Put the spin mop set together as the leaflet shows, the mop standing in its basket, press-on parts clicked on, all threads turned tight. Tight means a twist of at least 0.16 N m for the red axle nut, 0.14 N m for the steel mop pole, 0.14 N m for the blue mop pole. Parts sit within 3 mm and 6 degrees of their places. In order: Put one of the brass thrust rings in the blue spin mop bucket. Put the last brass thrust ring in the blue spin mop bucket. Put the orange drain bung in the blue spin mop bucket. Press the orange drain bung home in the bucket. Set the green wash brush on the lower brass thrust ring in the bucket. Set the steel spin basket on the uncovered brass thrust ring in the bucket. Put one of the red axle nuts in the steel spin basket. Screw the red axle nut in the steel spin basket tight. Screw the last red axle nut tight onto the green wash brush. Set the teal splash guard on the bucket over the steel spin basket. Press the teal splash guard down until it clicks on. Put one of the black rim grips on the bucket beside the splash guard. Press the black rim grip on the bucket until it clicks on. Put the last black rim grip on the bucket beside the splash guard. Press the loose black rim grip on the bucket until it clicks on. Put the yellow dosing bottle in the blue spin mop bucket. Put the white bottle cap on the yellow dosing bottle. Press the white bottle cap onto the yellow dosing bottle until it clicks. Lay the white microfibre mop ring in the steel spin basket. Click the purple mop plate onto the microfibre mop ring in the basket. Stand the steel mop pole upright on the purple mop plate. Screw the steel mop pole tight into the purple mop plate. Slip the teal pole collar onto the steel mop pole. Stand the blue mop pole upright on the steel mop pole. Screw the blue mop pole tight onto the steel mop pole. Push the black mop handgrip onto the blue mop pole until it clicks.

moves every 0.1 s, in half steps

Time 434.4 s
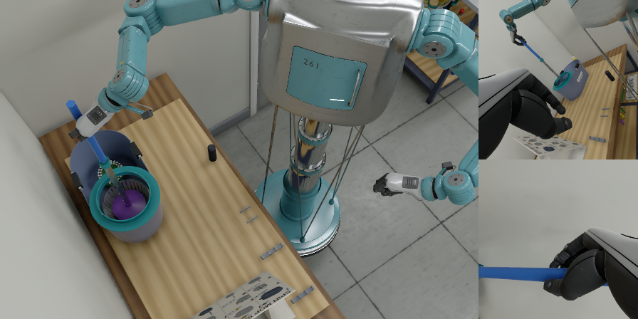C563 R391778416453583531437492423016t515530625i521563626m504560625e428752492 L594825391468594509591534477002t515466624i516441625m506456574e675776432

Rt500499500i500502500m500502500
Rt500499500i500502500m500503500
Rt500498500i500503500m500503500
Rt500493499i500507499m500508500
Rt500491499i500508499m500510500
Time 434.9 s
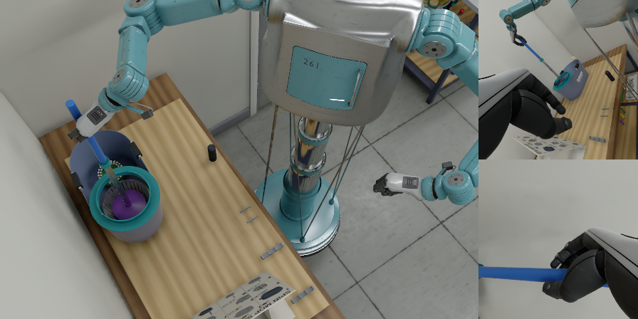C563 R391778416453583531437493423026t515526624i521569626m504567625e428752492 L595825391468594509591534477002t515466624i516441625m506456574e675776432

Rt501493500
hold
hold
hold
R500496500
R500488500
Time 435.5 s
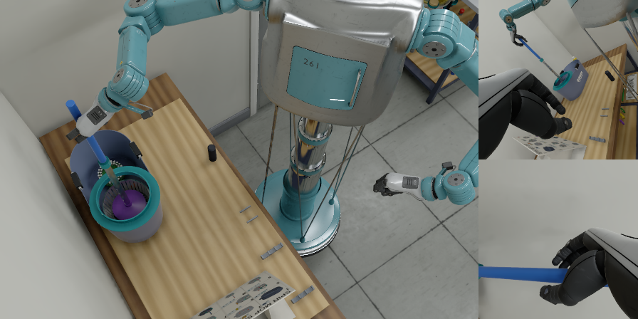C563 R391778416453583531437493423037t515520624i521573625m504573625e428752492 L595825391468594509591534477002t515466624i516441625m506456574e675776432

R501474498
R501458498
R498446499501500491500
R496436500503500476500
R494432498505502465500
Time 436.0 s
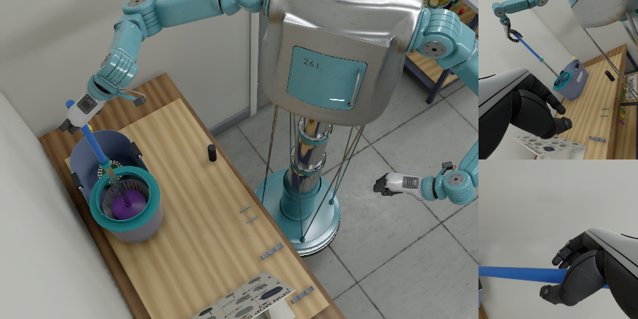C563 R391764416463587532436501423037t515520625i521573625m504573625e428749488 L595825391468594509591534477002t515466624i516441625m506456574e675776432

R495432497506502461500
R495440497507504459500
R495450497507506459500
R494464498506506461500
R492480497505508463500
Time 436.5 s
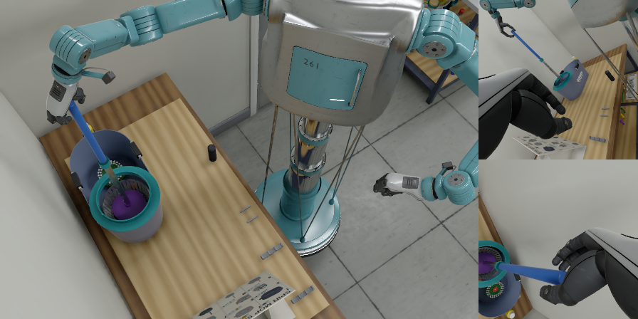C563 R391751415499593538439529426037t515520625i521573625m504573625e431740471 L595825391468594509591534477002t515466624i516441625m506456574e675776432

R491492499505510463500
R491500499506512464500
R494502498508494469500
R503502499507446485500
R507500500502406497500
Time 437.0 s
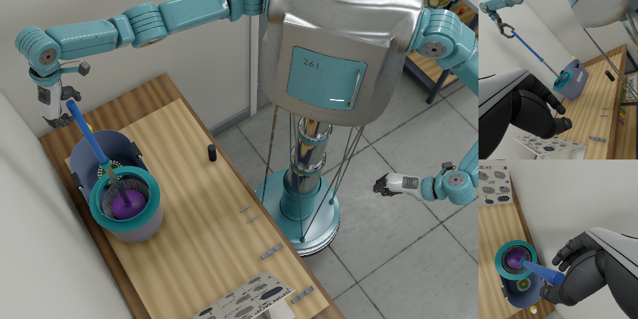C563 R391751415512588546464547419037t515520625i521573625m504573625e436727459 L595825390468594509591534477002t515466624i516441625m506456574e675776432

R509502501500390500500
R508502503500388500500
R507502504500386500500
R508500505500386500500
R507500507500388500500e492490516
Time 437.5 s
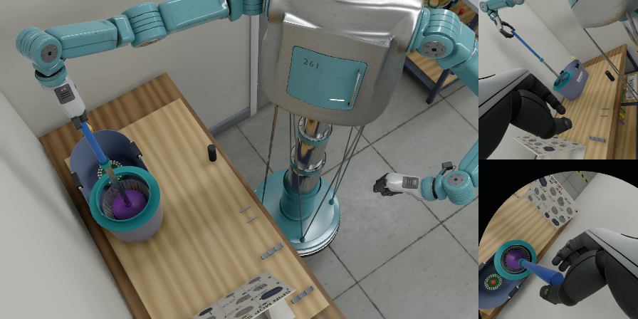C563 R392751415466588533552547429037t515520625i521573625m504573625e435728460 L594825391468594509591534477002t515466624i516441625m506456574e675776432

R505500508501406498500e495482518
R501500506501448498500e498486511
hold
hold
R500502500
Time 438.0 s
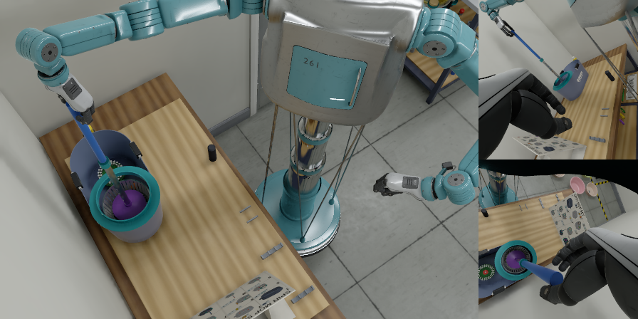C563 R392751416458588521573547450037t515520625i521573625m504573625e434725462 L594825391468594509591534477002t515466624i516441625m506456574e675776432

hold
hold
hold
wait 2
R498500499
hold
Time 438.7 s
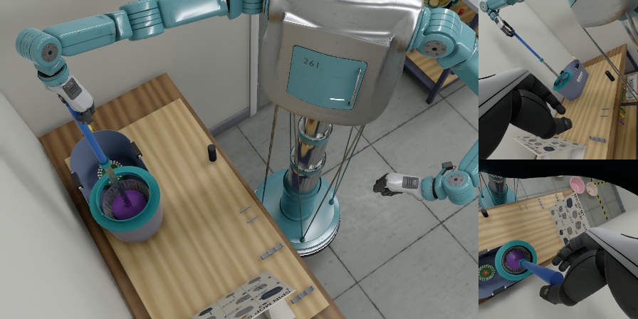C563 R392751416458588521573547450037t515520625i521573625m504573625e434725462 L595825391468594509591534477002t515466624i516441625m506456574e675776432

hold
hold
hold
Re500490512
hold
Re499484513
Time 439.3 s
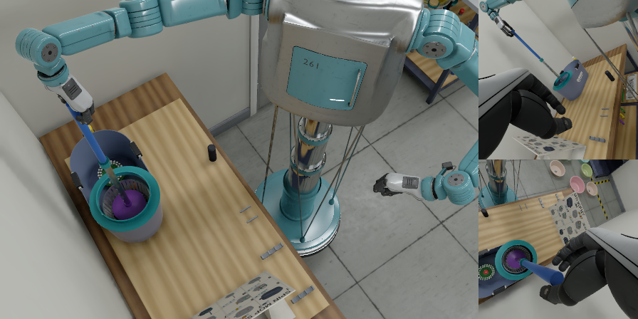C563 R392751416457588521572547450037t515520625i521573625m504573625e434724463 L595825391468594509591534477002t515466624i516441625m506456574e675776432

Re499482513
Re499482513
hold
Re502484508
hold
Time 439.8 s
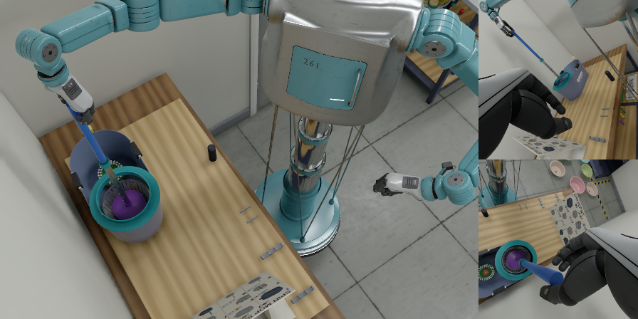C563 R392751416457588521572547450037t515520625i521573625m504573625e434719466 L594825391468594509591534477002t515466624i516441625m506456574e675776432

Re504482509
hold
hold
hold
R499502502t500506500i501496500m500496500
R496500502i501491500m500490500
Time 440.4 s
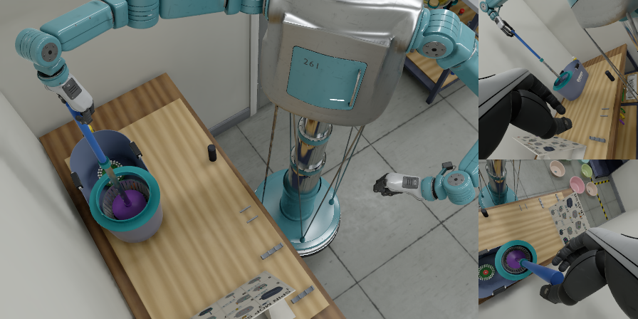C563 R391751416458588521572547449033t515523625i521572625m504571625e434717467 L595825391468594509591534477002t515466624i516441625m506456574e675776432

Rt500506500i500490500m500495500
Rt500505500i500496500m500495500
Rt500505500i500497500m500497500
Rt500507498i500496499m500497499
Rt501511497i499492498m500497499
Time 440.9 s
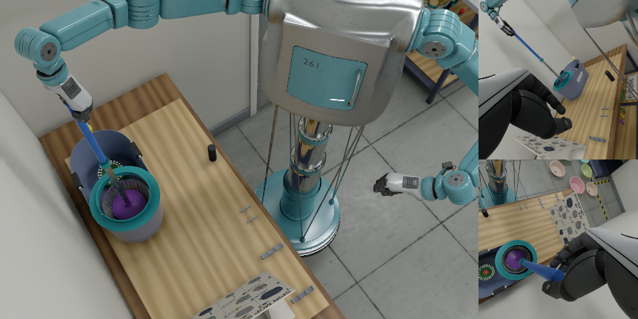C563 R391751416458588521573547449021t515529624i521566626m504564625e434717467 L595825391468594509591534477002t515466624i516441625m506456574e675776432

Rt501511496i499491497
Rt501511497i499490497m501497499
Rt501512496i500489496m501496498
Ri500489497
R500502500500512500500t501513497i499488497m500495499
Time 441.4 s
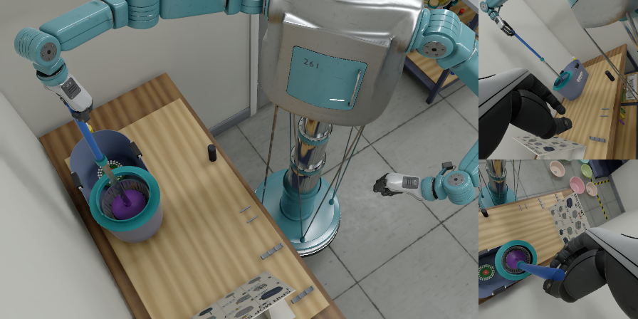C563 R391751416458588521572547449018t516530623i522564625m504563624e434717467 L595825391468594509591534477002t515466624i516441625m506456574e675776432

R499506497500530500500i499489497m500495499e500496507
R496508495502560501500
R492506495502592501500t501517495i499489497
R489506495502612501500t502519494i499488496
R488506497502618501500t501517495i499490497
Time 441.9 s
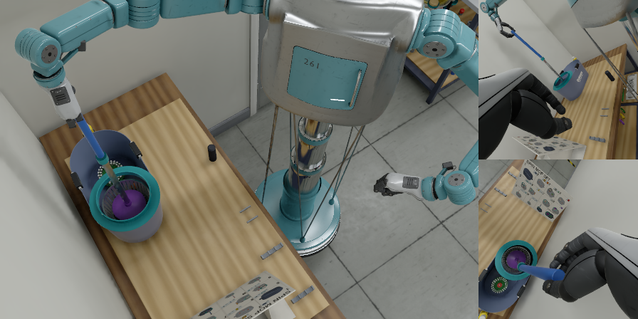C563 R391751416483588544519547414018t516529624i521563625m504562624e435716466 L595825391468594509591534477002t515466624i516441625m506456574e675776432

R487506499501618503500t501518494i499489496
R486506500501618503500t501519494i499487496e501494503
R486506503500618500500i499488496e502492501
R489506507500618500500t502519494
R490506508500620500500
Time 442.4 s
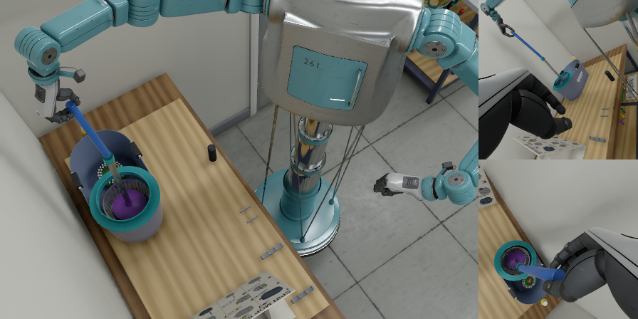C563 R390751416530588536433546442017t515530624i521563625m504561624e435715467 L595825391468594509591534477002t515466624i516441625m506456574e675776432

R491506511503620499500
R493506512503618499500
R496506510501618498500
R498506511500618500500t501518495e500496504
R501506513501618498500
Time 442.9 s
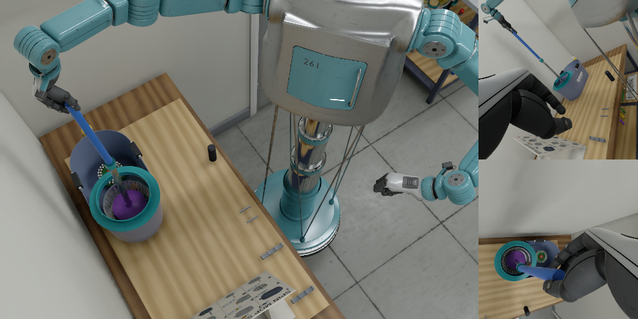C563 R390752416546588490417546532017t515530624i521563625m504561624e435715467 L595825391468594509591534477002t515466624i516441625m506456574e675776432

R504506512501618498500
R506506509501618498500
R507508507501618498500t501516495i500489497
R510508504500618500500t501514496i500490497m500498499
R508504503500588500500t501507499i500495499m500499500e496498502
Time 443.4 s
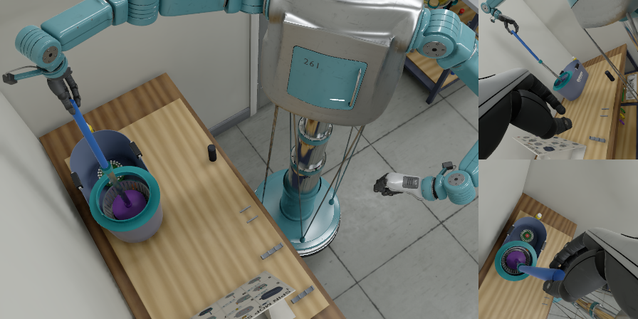C563 R390752417513588455487547588017t515529624i522562625m504561624e434716468 L595825391468594509591534477002t515466624i516441625m506456574e675776432

R502500501501542498500t500501500i499500500m500501500
R498498499t500499500i499501500
Rt500499500i499502500m500502500
Rt500498500i500502500m500503500
Rt500498500i500504500m500504500
